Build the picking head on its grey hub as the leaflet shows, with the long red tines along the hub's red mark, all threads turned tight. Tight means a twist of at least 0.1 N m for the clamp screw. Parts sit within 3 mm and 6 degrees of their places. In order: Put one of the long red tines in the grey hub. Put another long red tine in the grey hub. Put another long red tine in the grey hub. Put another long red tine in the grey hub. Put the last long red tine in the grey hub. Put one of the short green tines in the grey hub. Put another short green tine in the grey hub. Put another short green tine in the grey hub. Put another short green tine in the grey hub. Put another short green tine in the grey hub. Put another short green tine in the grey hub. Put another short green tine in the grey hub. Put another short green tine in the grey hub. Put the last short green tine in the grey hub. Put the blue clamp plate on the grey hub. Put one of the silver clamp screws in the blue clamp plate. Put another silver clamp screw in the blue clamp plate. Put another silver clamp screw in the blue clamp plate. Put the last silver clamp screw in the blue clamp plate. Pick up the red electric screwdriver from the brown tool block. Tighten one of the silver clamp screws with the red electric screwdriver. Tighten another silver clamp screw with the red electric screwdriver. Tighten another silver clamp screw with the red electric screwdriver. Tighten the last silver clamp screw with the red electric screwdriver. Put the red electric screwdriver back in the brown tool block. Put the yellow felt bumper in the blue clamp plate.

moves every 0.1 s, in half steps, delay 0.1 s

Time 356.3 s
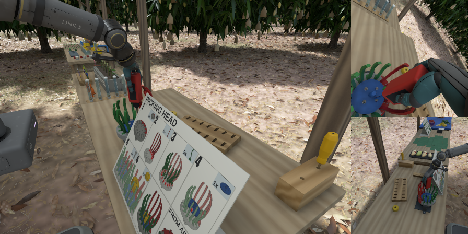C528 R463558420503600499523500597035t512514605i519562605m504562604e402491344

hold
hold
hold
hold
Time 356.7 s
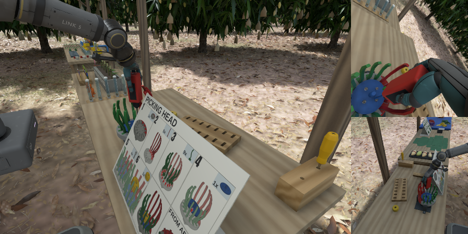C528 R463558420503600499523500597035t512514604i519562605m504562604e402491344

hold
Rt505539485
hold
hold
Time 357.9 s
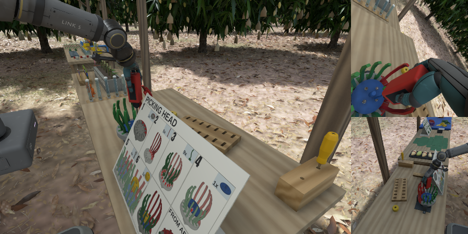C528 R463558420504600499523500597035t513514605i519562605m504562604e402491344

hold
hold
hold
hold
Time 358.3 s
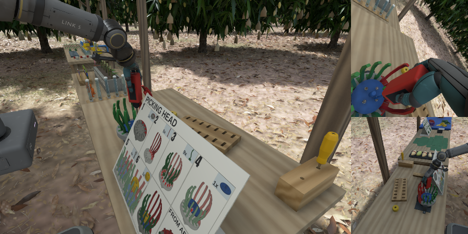C528 R463558420504600499523500597035t513514604i519562605m505562604e402491344

hold
hold
hold
hold
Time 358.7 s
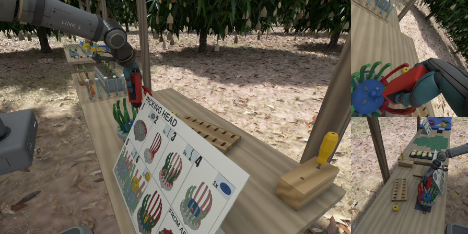C528 R463558420504600499523500597035t513514604i519562605m505562604e402491344

hold
hold
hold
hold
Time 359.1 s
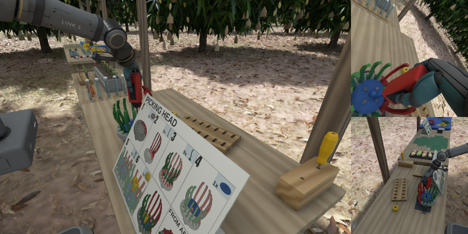C528 R463558420504600499523500597035t513514604i519562605m505562604e402491344

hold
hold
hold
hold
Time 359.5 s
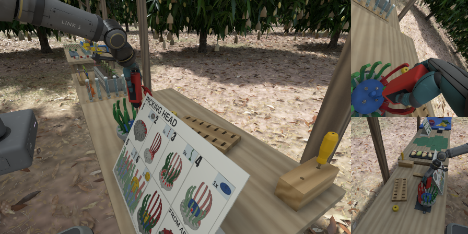C528 R463558420504600499523500597035t513514604i519562605m505562604e402491344

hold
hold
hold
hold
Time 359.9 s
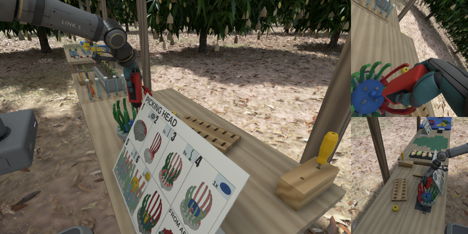C528 R463558420504600499523500597035t513514604i519562605m505562604e402491344

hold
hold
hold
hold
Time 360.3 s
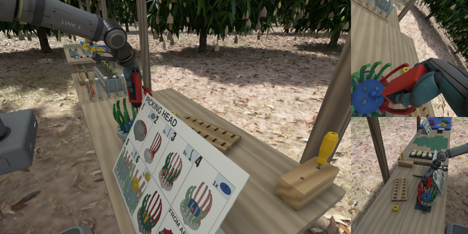C528 R463558420504600499523500597035t513514604i519562605m505562604e402491344

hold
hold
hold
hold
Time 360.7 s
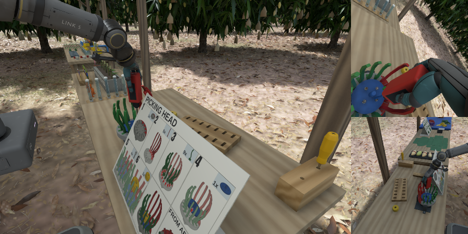C528 R463558420504600499523500597035t513514604i519562605m505562605e402491344

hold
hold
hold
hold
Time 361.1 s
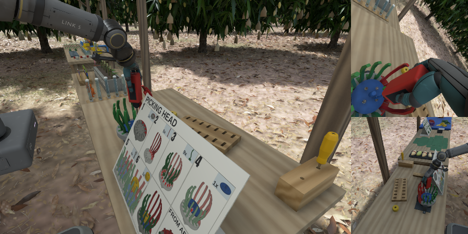C528 R463558420504600499523500597035t513514604i519562605m505562605e402491344

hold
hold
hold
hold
